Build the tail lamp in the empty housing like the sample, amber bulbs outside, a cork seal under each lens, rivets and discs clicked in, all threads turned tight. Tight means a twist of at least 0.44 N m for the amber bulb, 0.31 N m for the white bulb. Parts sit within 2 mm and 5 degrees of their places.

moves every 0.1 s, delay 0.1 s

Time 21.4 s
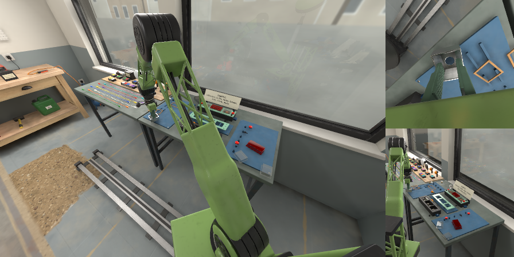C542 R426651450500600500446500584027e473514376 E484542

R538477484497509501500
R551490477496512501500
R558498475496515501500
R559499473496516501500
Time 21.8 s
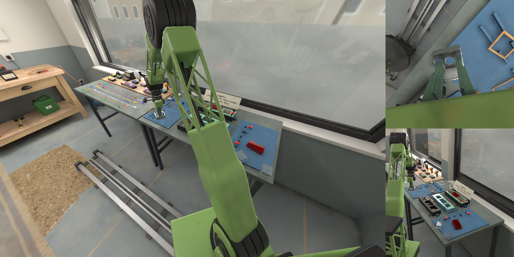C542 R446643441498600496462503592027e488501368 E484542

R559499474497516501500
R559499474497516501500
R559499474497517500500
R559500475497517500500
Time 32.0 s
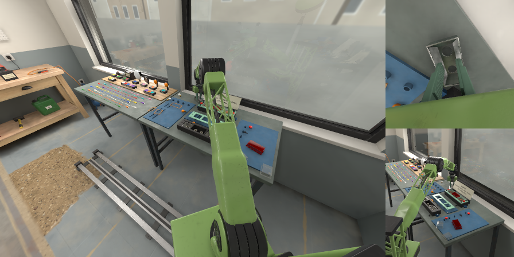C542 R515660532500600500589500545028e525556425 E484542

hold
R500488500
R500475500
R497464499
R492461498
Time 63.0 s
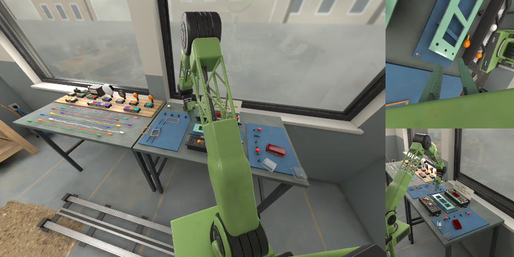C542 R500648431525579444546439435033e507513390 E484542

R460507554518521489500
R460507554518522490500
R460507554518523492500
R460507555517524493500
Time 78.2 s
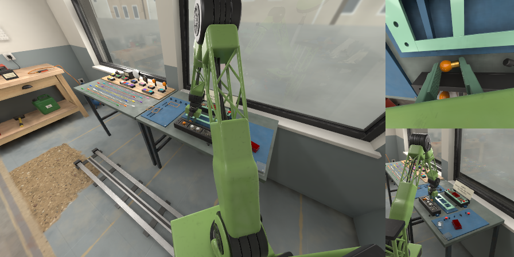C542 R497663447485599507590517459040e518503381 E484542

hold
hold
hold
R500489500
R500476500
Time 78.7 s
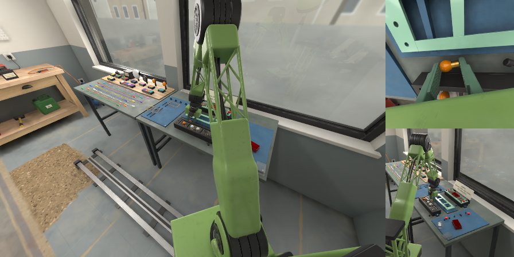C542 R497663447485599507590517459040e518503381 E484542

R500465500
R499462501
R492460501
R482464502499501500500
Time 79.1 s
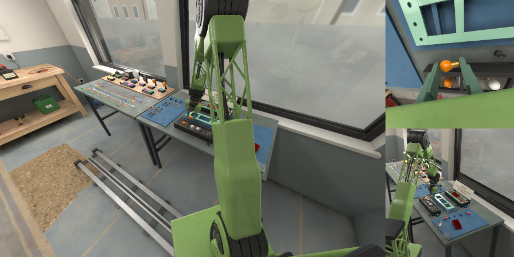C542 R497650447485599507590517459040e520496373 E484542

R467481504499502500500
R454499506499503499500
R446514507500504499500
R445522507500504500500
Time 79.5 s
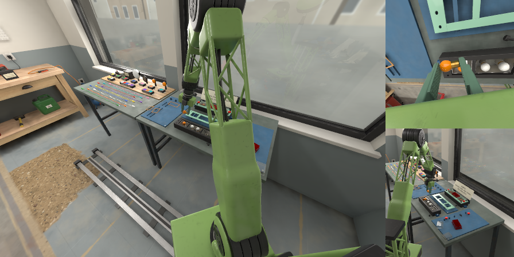C542 R484641449486599506589515456040e513494368 E484542

R446527507500504501500
R446527507501504501500
R449525507501504501500
R454522506501504501500
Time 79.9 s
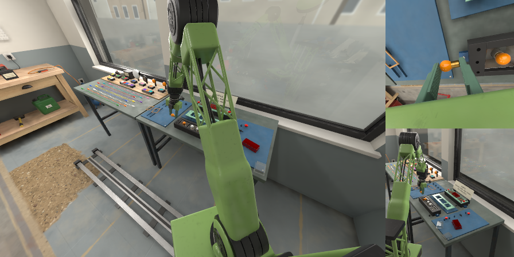C542 R460651452486599507586515451040e498503375 E484542

R467517504
R479509503501502500500
R491504501
hold
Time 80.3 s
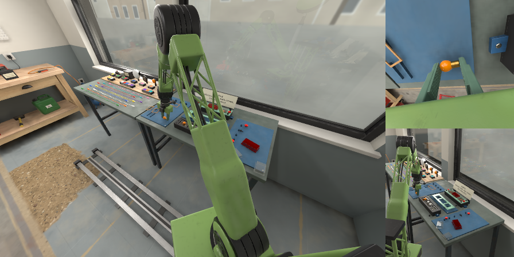C542 R445659454486599509583516447040e487510379 E484542

hold
hold
hold
R500502500
R500503500
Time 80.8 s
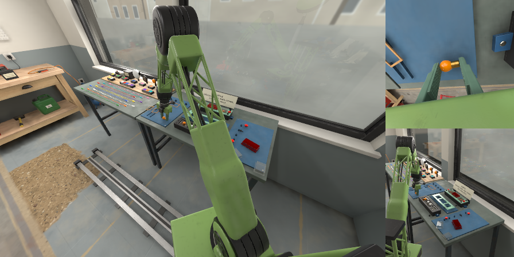C542 R444659454486599509583516447040e487510379 E484542

R500504500
R500503500
hold
hold
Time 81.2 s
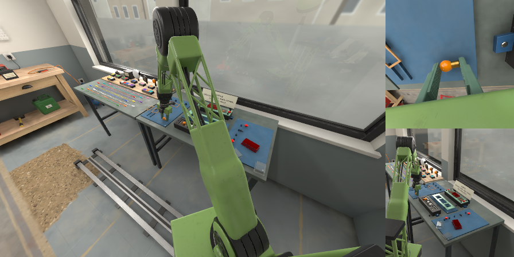C542 R444660454486599509583516447040e487511380 E484542

hold
R500500500500500501510
R500500500500500501507
hold
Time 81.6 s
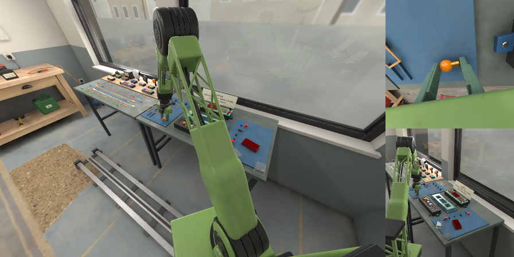C542 R444660454485599509583517447050e487511380 E484542

hold
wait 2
R501496500
R502489499
R502485499498506499500
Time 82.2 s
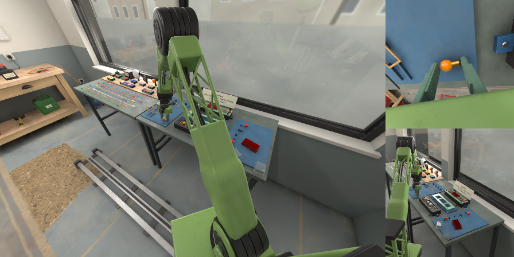C542 R445659454485599509583517447047e488510379 E484542

R499488500493517497500
R497493501490525495485
R497497501490529494500
R497498501492530493500
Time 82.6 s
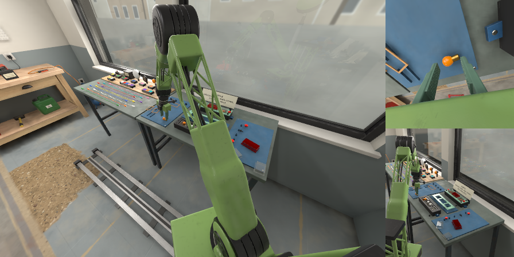C542 R444655454492600502566507426044e486511379 E484542

R496500501492530491500
R496501501493530490500
R497501502495531489500
R498500502497531487500
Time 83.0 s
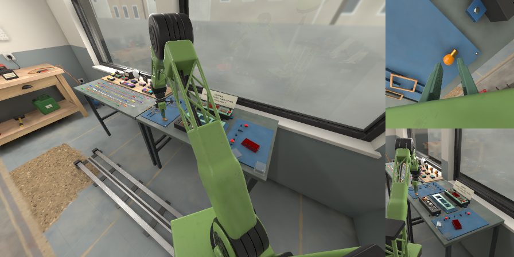C542 R443654454502600493533492406032e482515382 E484542

R497500502498531486500
R497499502499531485500
R498499502501531483500
R498500503503531482500
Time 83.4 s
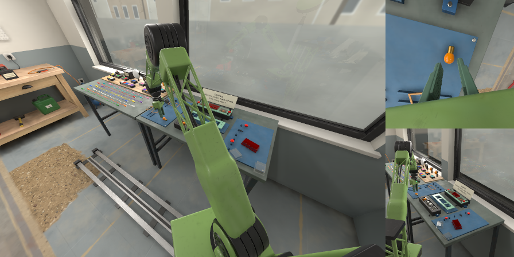C542 R442654455517597485485487402032e476521385 E484542

R498499502504525486500
R499499501503516490500
R500499500502508495500
R500500500501503498500
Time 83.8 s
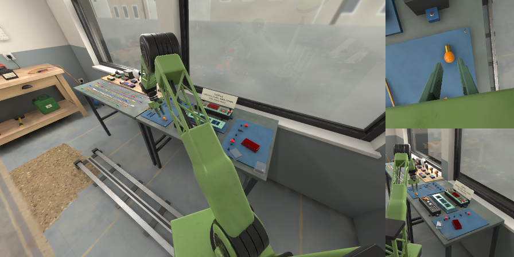C542 R441654456531593480448499415032e470528388 E484542

R500500500
hold
hold
hold
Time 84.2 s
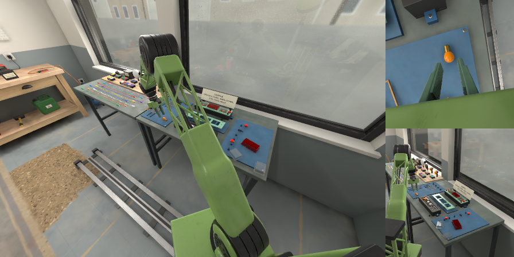C542 R441654456532593480447500415032e469528388 E484542

R503506499499500499500
R505512498
R505515497499501499500
R505513497499501499500
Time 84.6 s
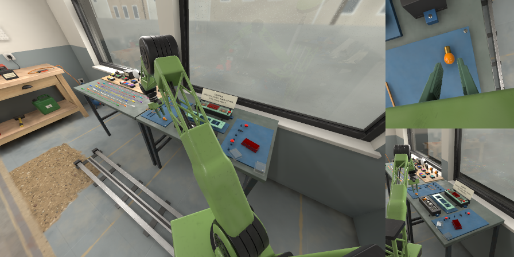C542 R442657455533592479447500415032e469530389 E484542

R504512497
R504510498
hold
hold
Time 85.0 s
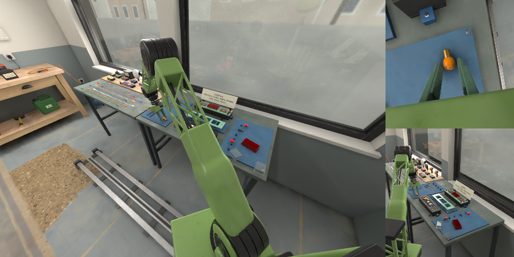C542 R444661454533592478446500416032e469531390 E484542

R500501499500500500485
hold
R500501500
hold
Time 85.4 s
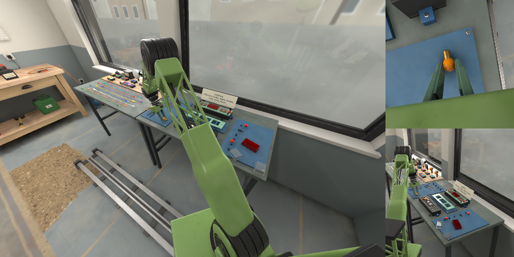C542 R444662454533592478446500416023e469531390 E484542

hold
R500500500500500500491
hold
hold
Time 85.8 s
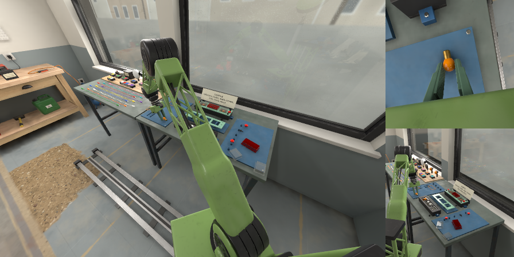C542 R444662454533592478446500416022e469531390 E484542

R500487500
R501473499499499500500
R510463494494494502500
R521465488489488505500
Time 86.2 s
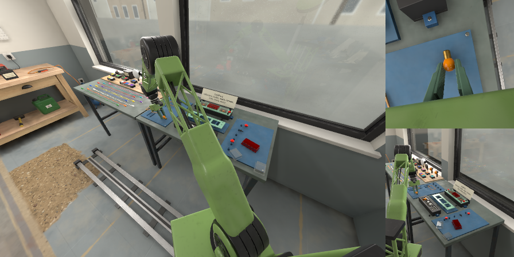C542 R444656454534592478446499416022e470528389 E484542

R533475480483481508500
R541486474479477511500
R544493473477476514500
R545493472478476517500
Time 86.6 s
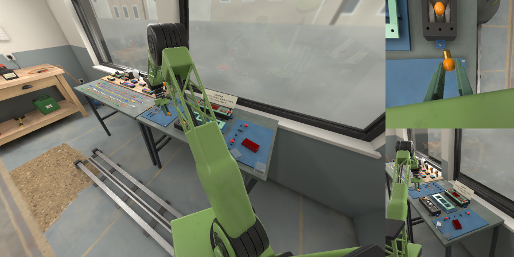C542 R457645446531589466471475408022e480520386 E484542

R544494472478477519500
R544494473479478520500
R544495473480479522500
R544493472482480525500
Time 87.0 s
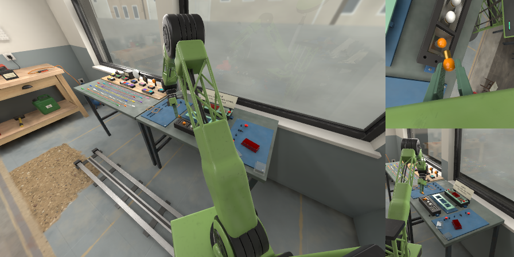C542 R478642433521581446519442421022e498513387 E484542

R544493473483482527500
R543493474484483528500
R542494475486484530500
R542493474488486532500
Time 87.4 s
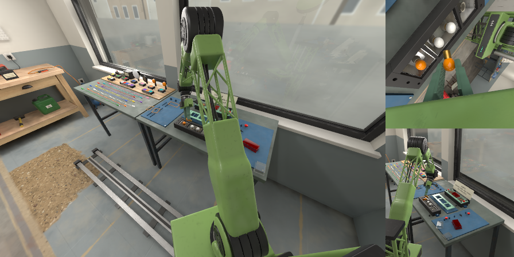C542 R495640423508573432557441443022e510510387 E484542

R542493474490488533500
R541495475492489533500
R540497476494491534500
R533507480496494529500
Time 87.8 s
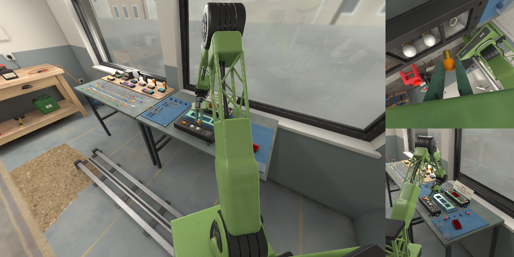C542 R515637410486560421591476465022e532508389 E484542

R523522487499496520500
R511529493500498511500
R504525498500499504500
R501516500
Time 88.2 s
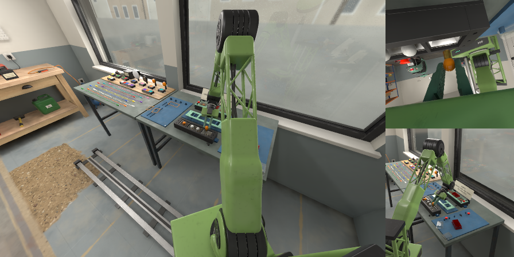C542 R523644405475553419595500470022e539513394 E484542

R500507500
hold
R500500500
hold
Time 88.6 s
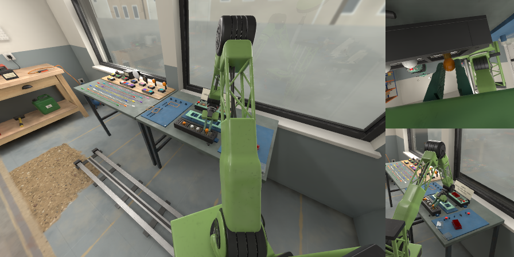C542 R523648405475553419596500470022e539516397 E484542

R500501500
R500503500499500501500
R500505501
R500506501
R500505500
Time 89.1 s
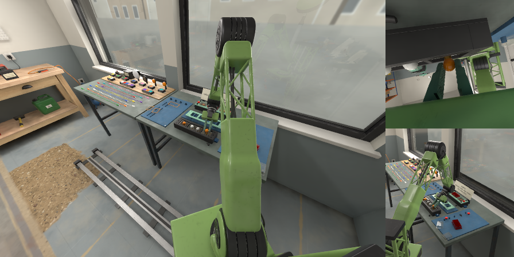C542 R523650405474552418596501470022e539517398 E484542

R500506500
R500506500
R500507501
R500505501
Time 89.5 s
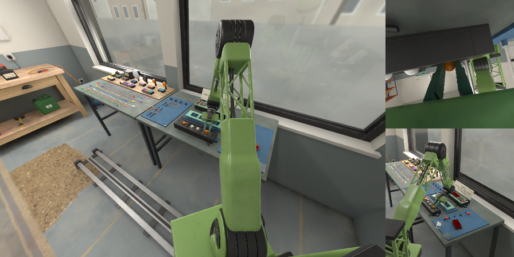C542 R523652405474552418596501470022e539519399 E484542

hold
hold
hold
R500500501500500500510
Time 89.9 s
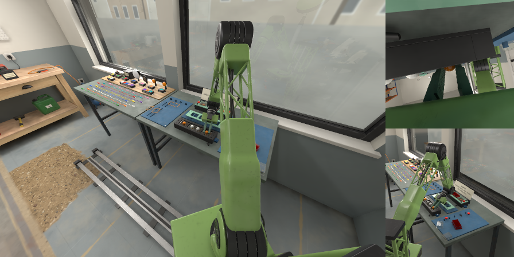C542 R523653405474552418596500470022e539520400 E484542

R500500501500500500507
hold
hold
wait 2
R500497500502499501500
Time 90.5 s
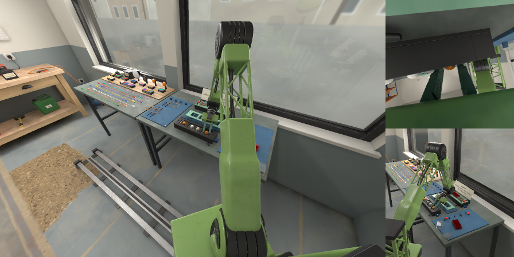C542 R523653405474552418596500470030e539520400 E484542

R500490500506497502500
R501486500513492504500
R502492501523484508500
R502499502531477511500
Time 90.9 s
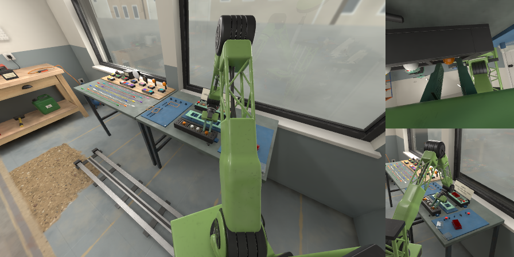C542 R523650405477559422597506476030e538514395 E484542

R502502503535471511500
R502502505535467510500
R502502506534464508500
R502501506532462507500
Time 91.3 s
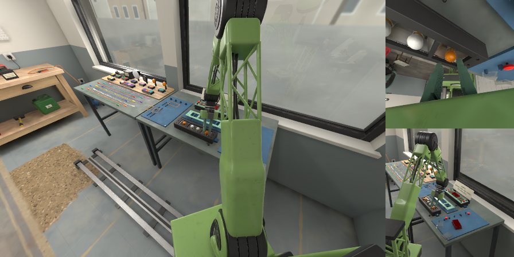C542 R524651407493590457592523532030e532494371 E484542

R501499505529462505500
R500499505525466503500
R499499504518475501500
R500499502510485500500
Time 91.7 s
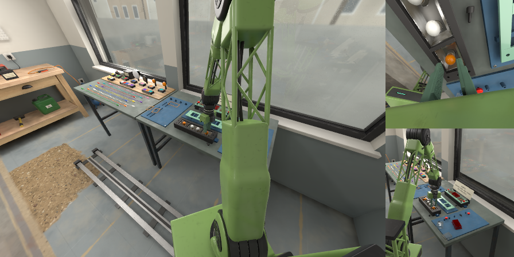C542 R525651409499600491564508576030e531486359 E484542

R500500501504494500500
hold
R500500501
hold
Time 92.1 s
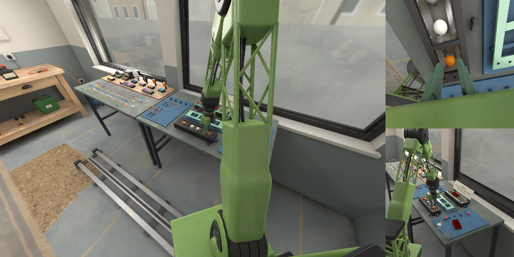C542 R524650409500600500553500585030e530485356 E484542

hold
R500507500
R500513500
R500515500
R500512499500500500470
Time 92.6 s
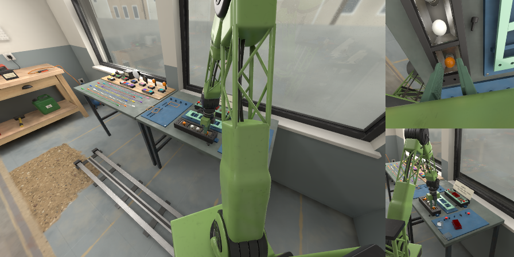C542 R525654409500600500553500585030e530487360 E484542

R500508500
R500504500
hold
R500503500500502500500
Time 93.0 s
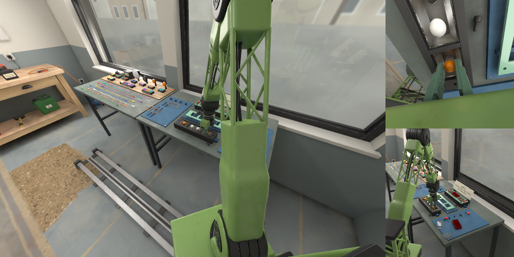C542 R524656410500600500553500585023e530488362 E484542

R500503500500512500500
R500503500500523500500
R500503500500533500500
R500503500500539500500
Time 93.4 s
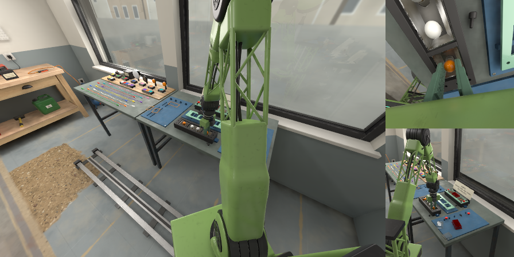C542 R524656410500600500567500574022e530488362 E484542

R500503500500541500500
R500503500500542500500
R500503500500542500500
R500503500500542500500
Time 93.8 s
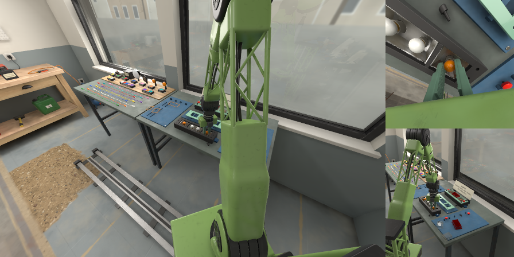C542 R525656410500600500597500524022e530488362 E484542

R500503499500543500500
R500503499500543500500
R500503499499542500500
R500503499499543500500
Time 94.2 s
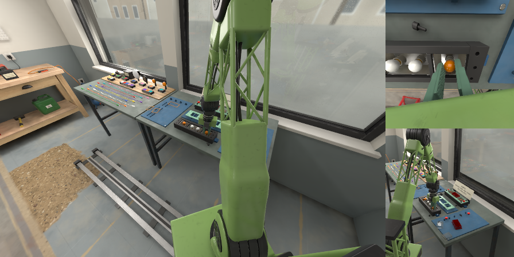C542 R525656410500600501593500464022e530488362 E484542

R500503500500544500500
R500503500500544500500
R500502501500544500500
R500502500500535500500
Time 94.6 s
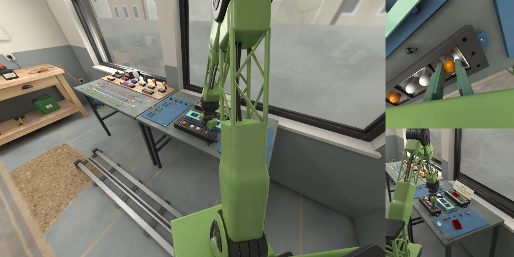C542 R525657409500600500549500413023e530488362 E484542

R500502500500518500500
hold
hold
R500500500500500500500
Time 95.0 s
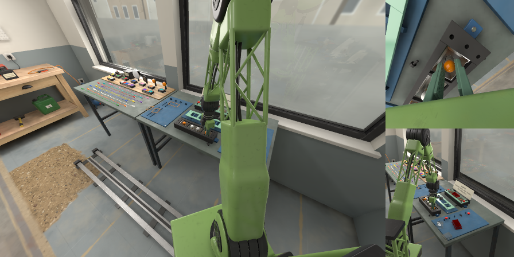C542 R525657409500600500529500404023e530488362 E484542

hold
hold
hold
R500500501500500500510
R500500501500500500506
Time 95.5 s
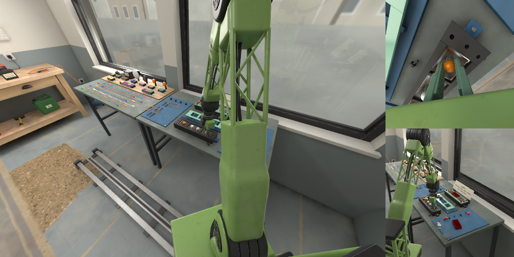C542 R525657409500600500529500404023e530488362 E484542

hold
hold
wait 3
R500494500500502500500
R499486500
